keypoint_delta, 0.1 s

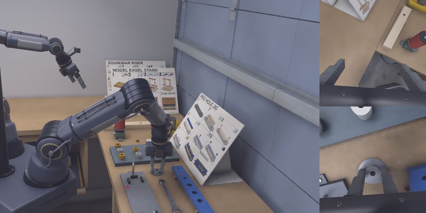R 43 730 1225, 0 100 0, 99 0 11, 31. L -385 488 1614, 39 86 32, 63 0 -77, 110. Base. Camera 747, 3 34 94, 100 -7 0

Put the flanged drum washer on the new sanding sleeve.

R500492500530500503469500496 B500500500
